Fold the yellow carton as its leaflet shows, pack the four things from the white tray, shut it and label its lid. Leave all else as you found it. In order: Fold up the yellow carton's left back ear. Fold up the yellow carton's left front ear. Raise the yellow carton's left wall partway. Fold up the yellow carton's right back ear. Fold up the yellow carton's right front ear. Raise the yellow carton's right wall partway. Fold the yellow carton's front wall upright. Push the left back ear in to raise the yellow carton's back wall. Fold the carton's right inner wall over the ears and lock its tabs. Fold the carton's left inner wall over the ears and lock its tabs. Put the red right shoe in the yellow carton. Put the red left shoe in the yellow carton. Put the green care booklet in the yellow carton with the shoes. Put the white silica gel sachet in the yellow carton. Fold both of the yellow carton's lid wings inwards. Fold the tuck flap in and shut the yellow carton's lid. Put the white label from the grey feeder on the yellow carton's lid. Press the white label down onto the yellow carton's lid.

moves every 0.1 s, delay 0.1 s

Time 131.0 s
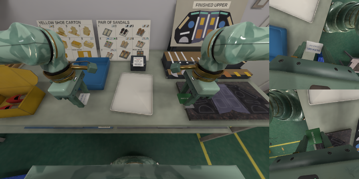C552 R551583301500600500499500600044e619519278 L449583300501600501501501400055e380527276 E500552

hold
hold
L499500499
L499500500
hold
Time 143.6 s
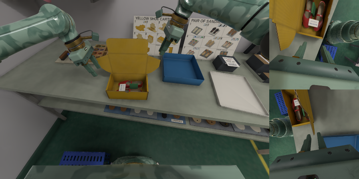C552 R534568362472596499502502600022e587525302 L450580340530595499497500400041e388537287 E500552

L465482520498500483490
L481490537499500483500
R501500500 L496498550499500484491
L505503555500499487500
L507505543500499491500
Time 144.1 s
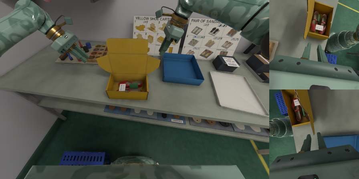C552 R534568362473596499502502600022e587525302 L438575356557582496496498400022e388540286 E500552

L505503521
hold
hold
hold
L501500500
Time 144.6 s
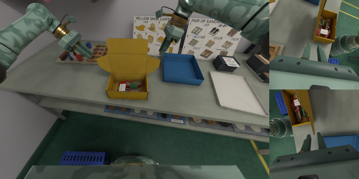C552 R534568362472596499502502600022e587525302 L440576365562579497497498400022e398542295 E500552

hold
L502500500
hold
hold
hold
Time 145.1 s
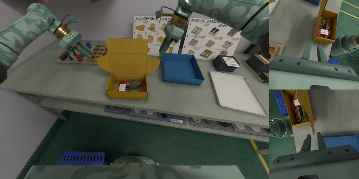C552 R534568362472596499502502600022e587525302 L441576365562579497497498400022e399542295 E500552

hold
R499506497500502500497 L504504498500500500497
R498513495500504500500 L508510497500499500500e498512498
R495523496500503500496 L514519497500499500496
R492528498 L518523498
R492527499500500500496 L517521498500500500496
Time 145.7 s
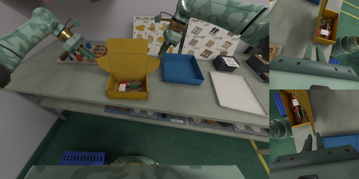C552 R533573361473596500506502600015e588527302 L444580364562579497498498400015e398546294 E500552

R495519500e498507502 L512515499
R497509500500500500497 L506507499500500500497
L502502499
R500499499500500500497 L501500499500500500497
hold
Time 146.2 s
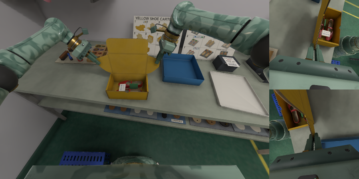C552 R530582361473596499506502600006e587531302 L449587364561579497498498400006e399549294 E500552

hold
R500499499500501500500 L500499499500499500500
R500499496501505500500 L500500496501493500500
R499499493502511500506 L500500491502487500506
R498499489502518500500 L501500487502480500500
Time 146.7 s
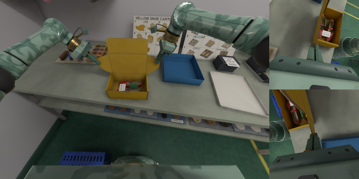C552 R530582360473596502511501599002e589531302 L449587363561579502504499400002e397550293 E500552

R497499487501523500500 L502500485500476500500
R496499487500527500500 L504500485499474500500
R494499487499528500500 L506500485499473500500
R493499487500529500500 L508500484500472500500
R491500486501529500500e500480495 L509501484501472499500
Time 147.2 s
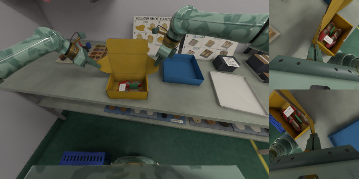C552 R528582354476596515553499585002e595526298 L451587356554579530548501413002e382550280 E500552

R490500487501529500500 L511502485501472499500
R489500488501528500500 L512502486501473499500
R488502489502528501500 L513504487501473499500
R487502489504528501500 L513505488502473499500
R487502490504528501500 L514506489503473498500
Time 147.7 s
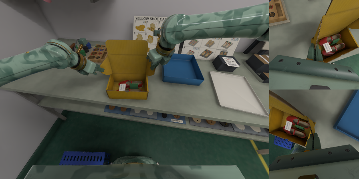C552 R523583348487594530588497547002e593516297 L456588350532575558586503449002e378549275 E500552

R487502492504527502500 L514506491503474498500
R487503493504525502500 L513507493503475497500
R488504494505523503500 L513508494504477497500
R488505493508521503500 L511510494507479497500
R489506493510519503500 L510511494509481496500e525517516
